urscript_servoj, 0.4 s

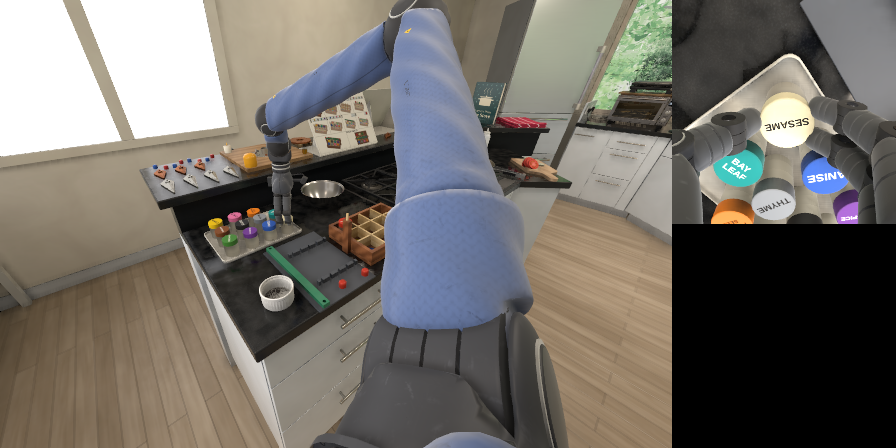R joints -30 129 4 94 -55 30 -6, 693 -707 64, 1 0 -100, -53 85 0, 38, tips 0 -30 176, 15 30 178, -15 30 177. Torso joints 625. Base. Head -59 31. Camera 102 -86 543, 44 -73 -52, -86 -52 0
servoj([-0.5219, 2.2483, 0.0773, 1.6335, -0.9651, 0.5308, -0.1118])
rq_move(192)
set_thumb([0.000, -0.030, 0.176])
set_index([0.015, 0.030, 0.178])
set_middle([-0.015, 0.030, 0.177])
set_torso([0.625])
set_base([0.000, 0.000, 0.0000])
set_head([-1.0274, 0.5435])

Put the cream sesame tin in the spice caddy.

servoj([-0.4522, 2.2499, 0.0422, 1.6430, -0.9987, 0.5541, -0.1410])
rq_move(217)
set_thumb([0.000, -0.013, 0.171])
set_index([0.015, 0.016, 0.174])
set_middle([-0.015, 0.017, 0.174])
set_base([0.000, 0.000, 0.0002])
